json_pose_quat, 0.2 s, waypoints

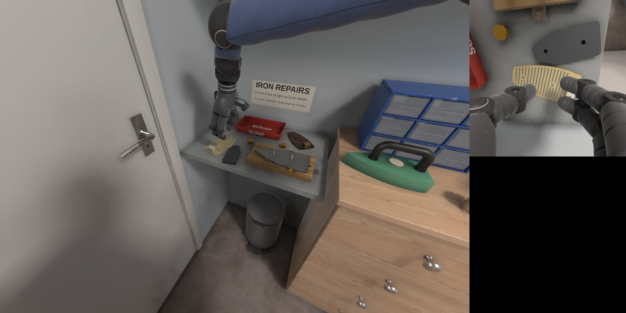R 713 234 959, 19 13 -97, -94 30 -14, 31, tips 0 -27 176, 15 26 178, -15 26 178. Base. Camera 138 23 1301, 75 23 -62, 28 -96 0
{"arm": {"position": [0.713, 0.234, 0.959], "rotation": [0.115, -0.591, 0.798, -0.002], "gripper": 0.031, "thumb": [0.000, -0.027, 0.176], "index": [0.015, 0.026, 0.178], "middle": [-0.015, 0.026, 0.178]}, "base": [0.000, 0.000, 0.000]}

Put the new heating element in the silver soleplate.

{"arm": {"position": [0.698, 0.277, 0.949], "rotation": [0.035, -0.551, 0.834, 0.003], "index": [0.015, 0.027, 0.178], "middle": [-0.015, 0.025, 0.178]}}
